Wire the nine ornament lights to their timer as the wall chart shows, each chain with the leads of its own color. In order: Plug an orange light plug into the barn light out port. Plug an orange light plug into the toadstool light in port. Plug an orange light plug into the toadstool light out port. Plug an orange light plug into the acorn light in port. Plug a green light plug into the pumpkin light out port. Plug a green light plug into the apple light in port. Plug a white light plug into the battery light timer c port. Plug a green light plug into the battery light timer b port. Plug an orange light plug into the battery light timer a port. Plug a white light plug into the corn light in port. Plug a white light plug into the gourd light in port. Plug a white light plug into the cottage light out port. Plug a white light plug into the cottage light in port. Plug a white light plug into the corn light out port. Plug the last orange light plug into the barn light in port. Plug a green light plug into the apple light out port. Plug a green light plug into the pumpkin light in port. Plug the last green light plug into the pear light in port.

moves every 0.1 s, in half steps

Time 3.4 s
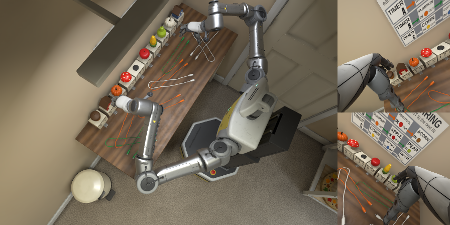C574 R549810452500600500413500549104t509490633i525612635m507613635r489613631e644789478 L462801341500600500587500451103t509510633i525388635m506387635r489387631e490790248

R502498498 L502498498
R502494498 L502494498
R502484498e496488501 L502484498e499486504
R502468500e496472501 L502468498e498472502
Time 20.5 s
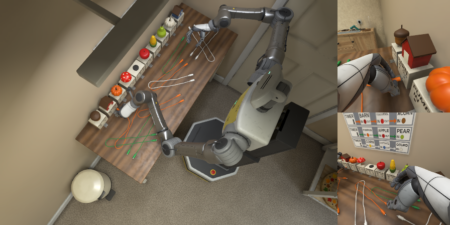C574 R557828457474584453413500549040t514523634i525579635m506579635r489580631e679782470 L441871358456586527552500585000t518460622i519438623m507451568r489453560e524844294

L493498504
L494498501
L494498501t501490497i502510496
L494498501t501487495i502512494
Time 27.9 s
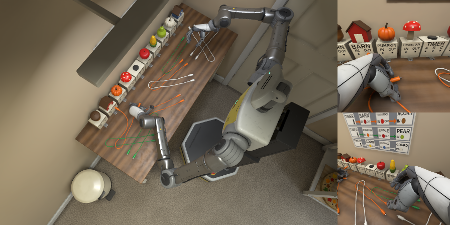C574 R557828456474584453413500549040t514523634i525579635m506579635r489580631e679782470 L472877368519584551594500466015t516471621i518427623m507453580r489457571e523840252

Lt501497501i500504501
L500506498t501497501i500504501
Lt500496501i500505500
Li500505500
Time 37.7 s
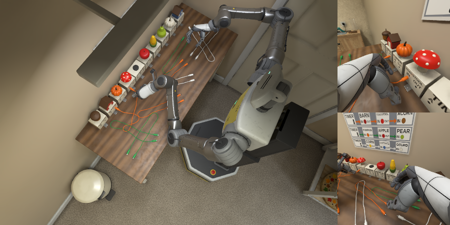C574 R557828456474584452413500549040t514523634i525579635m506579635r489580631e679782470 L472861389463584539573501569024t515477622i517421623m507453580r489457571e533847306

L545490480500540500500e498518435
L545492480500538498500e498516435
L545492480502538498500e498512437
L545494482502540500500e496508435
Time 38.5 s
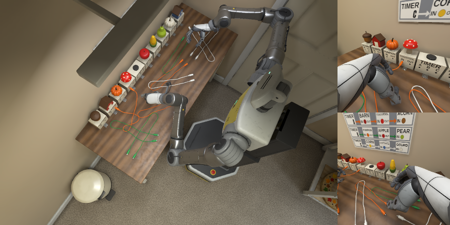C574 R557828457474584452413500549040t514523634i525579635m506579635r489580631e679782470 L492859383490584553598501518024t515477622i517421623m507453580r489457571e532851279

L543498482500538498500e485490442
L544500484500540500500e481484441
L544502484502540500500e483484442
L546502484502540498500e484482446
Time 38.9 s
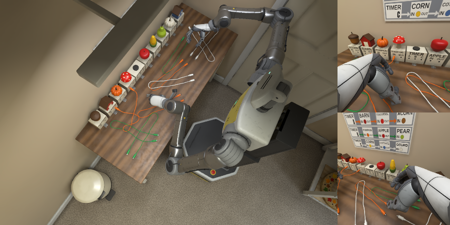C574 R557828457474584452413500549040t514523634i525579635m506579635r489580631e679782470 L502859380505584554599501490024t515477622i517421623m507453580r489457571e530849267

L544502484500540498500e483478450
L544502486500540500500e481476453
L544504486502538500500e480474455
L544506486502538498500
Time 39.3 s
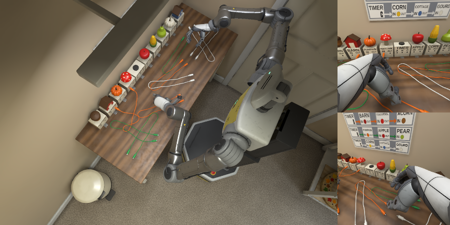C574 R557828457474584452413500549040t514523634i525579635m506579635r489580631e679782470 L512860377520584550593501462024t515477622i517421623m507453580r489457571e527845257

L544506486500540498500
L544508486500540498500
L543510489502540498500
L543512489502540498500
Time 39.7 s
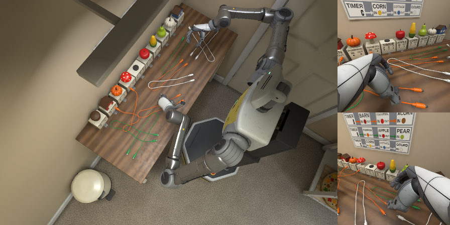C574 R557828456474584453413500549040t514523634i525579635m506579635r489580631e679782470 L522862375534584542578500438024t515477622i517421623m507453580r489457571e522838250

L543512491500540500500
L541518491500540500500
L539522493500538498500
L532524495500534498500
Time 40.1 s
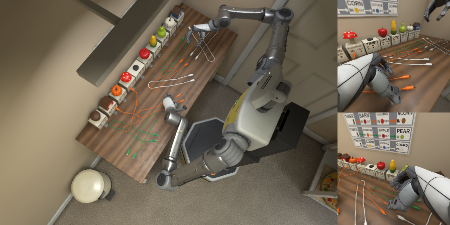C574 R557828456474584453413500549040t514523634i525579635m506579635r489580631e679782470 L531865373543584533560500420024t515477622i517421623m507453580r489457571e516832248

L522524499502528500500e467470509
L512518499502518500500e475478509
Le487488507
hold
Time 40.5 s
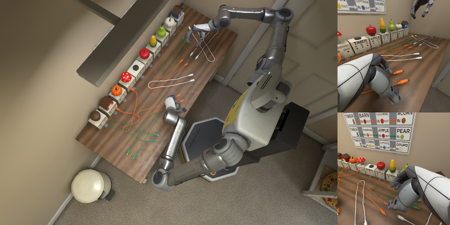C574 R557828457474584452413500549040t514523634i525579635m506579635r489580631e679782470 L535870373548584525545501411024t515477622i517421623m507453580r489457571e512828249

hold
hold
L512508510t500497500i500503500
L525516519t501493500i501507500
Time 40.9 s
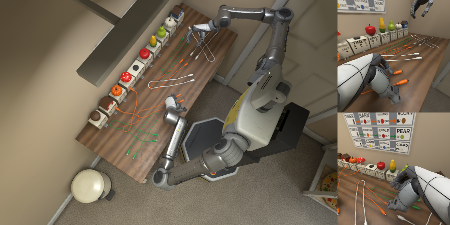C574 R557828456474584453413500549040t514523634i525579635m506579635r489580631e679782470 L537871374548584525545500411022t515476622i517423623m507453580r489457571e512829250

L531518522500498500500t501490500i501509500
L529516520t501493500
L519518512500498500500t500494499i501506499m500500499r500500499
L507518503t500499500i500501500m499500500r500500501
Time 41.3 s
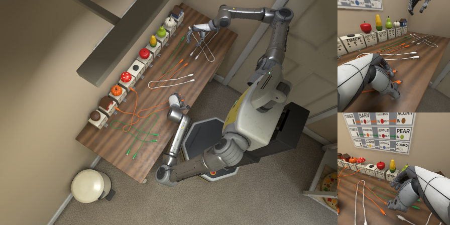C574 R557828457474584453413500549040t514523634i525579635m506579635r489580631e679782470 L542875378548584525547500412008t517467622i518432623m507453579r489457571e516835254

L500516498t500498501i500503501r500500501
L502516498t500493498i501506498m500500499r500500499
L502514498t500499500i500501500m500500501r500500499
L502512498t500500501i500499501
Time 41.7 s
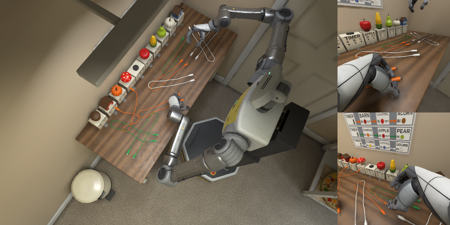C574 R557828456474584453413500549040t514523634i525579635m506579635r489580631e679782470 L542878378548584526547500412003t518463621i519435623m507453580r489457571e518837254

Lr500500501
Lt499502501
Lt499502501i499498501
Lt499503501
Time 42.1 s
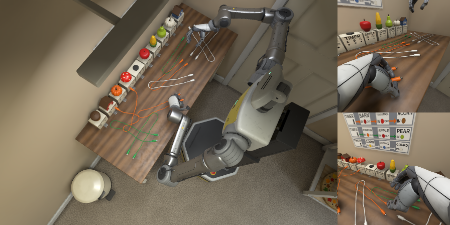C574 R557828456474584453413500549040t514523634i525579635m506579635r489580631e679782470 L541878378548584526547500412003t517463621i519435623m507453580r489457572e518837254

Lt499503502
L501506496t500501501i500500501
L503506493t500497501i500503501
L504506491i500504501
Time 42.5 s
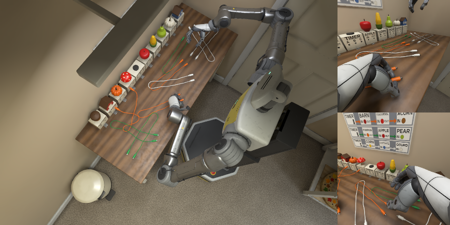C574 R557828457474584453413500549040t514523634i525579635m506579635r489580631e679782470 L542878378548584526547500412001t518462622i519436623m507453580r489457572e518837254

L504506491t500497501
Lt500497499i500504498r500500499
Lt501489495i502513493m500500497r500500497
Lt502481491i504520488
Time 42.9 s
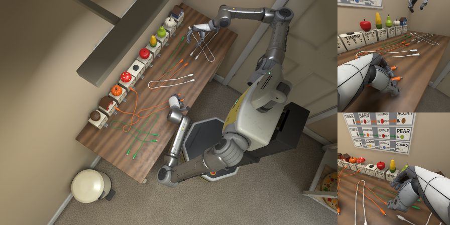C574 R557828457474584453413500549040t514523634i525579635m506579635r489580631e679782470 L542878377548584526547500412000t518460621i519437623m507453579r489457570e518837253

Lt502479491i505521488m500500496r500500497
Lt502480492i504520489m500500497r500500497
Lt502480492m500500497r500500497
Lt502480492m500500497r500500497
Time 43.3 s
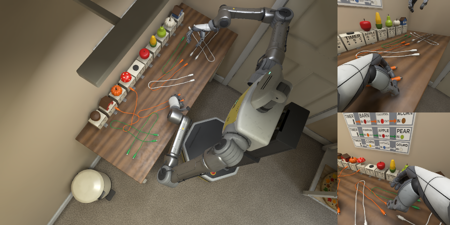C574 R557828456474584453413500549040t514523634i525579635m506579635r489580631e679782470 L542878377548584525547500412000t518460621i519438622m507453574r489457566e518837253

L501502496t502480492m500500497r500499497
L502490498t502480491m500500497r500499497
L502476498t502480491m500500497r500499497
L498464498500492500500t501482492i503518490m500500497
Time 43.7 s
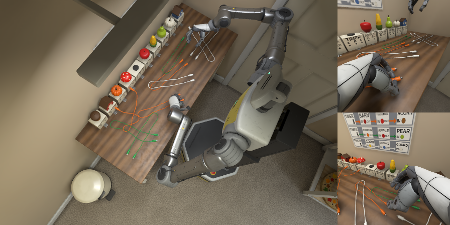C574 R557828457474584452413500549040t514523634i525579635m506579635r489580631e679782470 L542875377548584526547500412000t518460621i520439622m507453570r489455562e518836253

L491462498500484500500t501487495i502512494m500500497r500499498
L484464500500474500500t500491497i501509496m500499498
L472466504500466502500t500488495i501511494r500498499
L464472506500464502500t501486494i502514493m500499499
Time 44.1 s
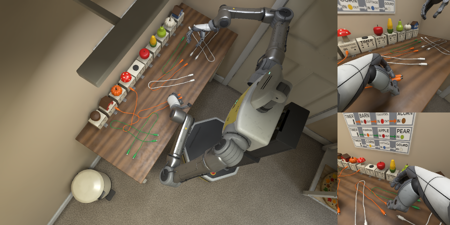C574 R557828456474584453413500549040t514523634i525579635m506579635r489580631e679782470 L537868378541584535564500423000t518460622i519438623m507452568r489454560e522840253

L459478507500462502500t501483492i503516491
L457482507500462500500t502481491i504518490e527526521
L457486507498460500500t502479490i503519488e524524527
L455490510498460502500t502479490
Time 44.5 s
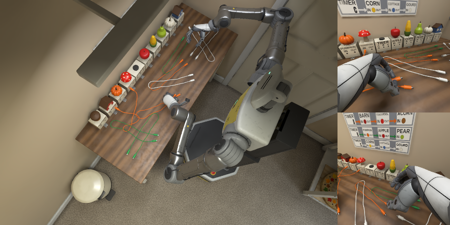C574 R557828457474584453413500549040t514523634i525579635m506579635r489580631e679782470 L527864380531584544583499444000t518460622i520439622m507451567r489453560e528845257

L455492510498462502500t502478490i504520489
L455494510498462502500t502478490
L455496510500460502500t502478490
L457496511500460502500t502477489
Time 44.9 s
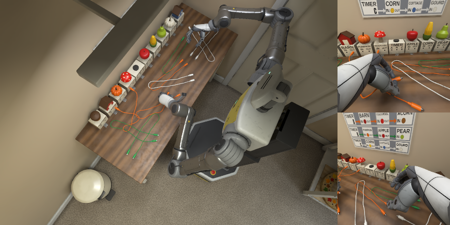C574 R557828457474584453413500549040t514523634i525579635m506579635r489580631e679782470 L517863383517585550595500468000t518460622i519439623m507451567r489453560e533851264

L456498512498462502500t502477489e515516552
L456498512498462502500t502477489e510512555
L456500512498462500500t502477489e512510557
L456500514498460500500t502477489e515508560
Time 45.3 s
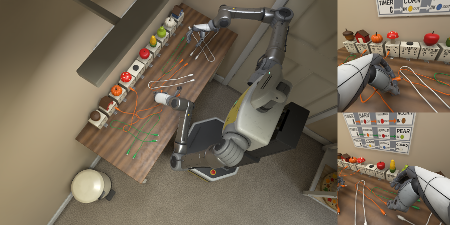C574 R557828457474584453413500549040t514523634i525579635m506579635r489580631e679782470 L507863386503585552600499495000t518460622i519439623m507451567r489453560e537854274

L454500514498460502500t502477489e514506563
L456502514498462502500t502477489e512504563
L456504514498462500500t502477489e510500563
L456504516500462500500t502477489e506496566
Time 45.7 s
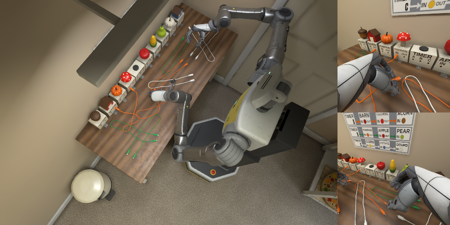C574 R557828457474584453413500549040t514523634i525579635m506579635r489580631e679782470 L497864389489586550597499523000t518460622i519439623m507451567r489453560e539855287

L456502516500460502500t502477489e504492567
L456504516498460502500t502477489
L457504518498462500500t502477489
L457506518498462500500t502477489
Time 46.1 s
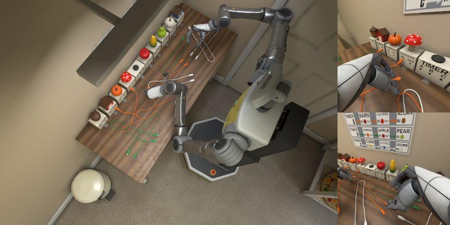C574 R557828457474584453413500549040t514523634i525579635m506579635r489580631e679782470 L487865392476586545587500549000t518460622i519439623m507451567r489453560e540853300

L457506518498462500500t502477489
L457508518500462500500t502477489
L459510519500462500500t502477489e493468571
L462510521500462500500t502477489e482458569
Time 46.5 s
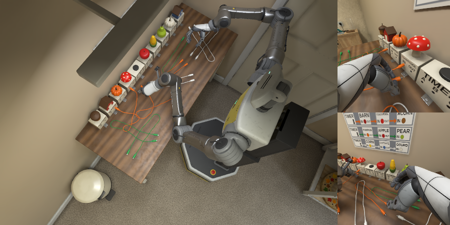C574 R557828457474584453413500549040t514523634i525579635m506579635r489580631e679782470 L477868396464586536570500571000t518460622i519439623m507451567r489453560e540848314

L462510521500464500500t502477489e474450567
L467510517498470500500t502477489e473452555
L476508513500478500500t502477489e475458542
L487502505500488500500t502477489
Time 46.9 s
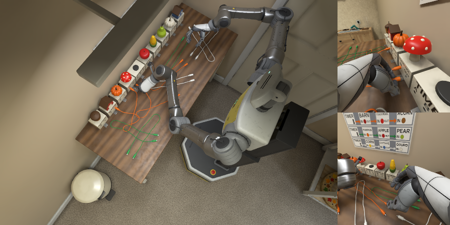C574 R557828457474584453413500549040t514523634i525579635m506579635r489580631e679782470 L471870400458587528556500583000t518460622i519439623m507451567r489453560e535839325

Lt502477489
Lt502479490i504518490
Lt501485493i502513494
L500498498t500490496i501508497r500500499
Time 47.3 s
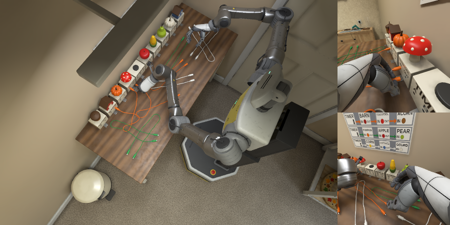C574 R557828456474584453413500549040t514523634i525579635m506579635r489580631e679782470 L470870400458587527555500584000t518460622i519439623m507451567r489453560e534838326

L495500503502496502500t500490496
L491500506503494503500t501489496e491484514
L491500504503494503500t501489496r500500501e486482511
L490498502t501489496e485484507
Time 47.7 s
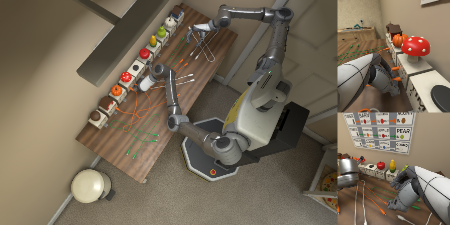C574 R557828457474584452413500549040t514523634i525579635m506579635r489580631e679782470 L468871401455585527551500586000t518460622i519438624m507451567r489453560e533836327

L492496502t501489495e487486507
L494496501t500488495i502510495e487486505
L495498503t501486494i503513493
L493498504t501484493i503515492
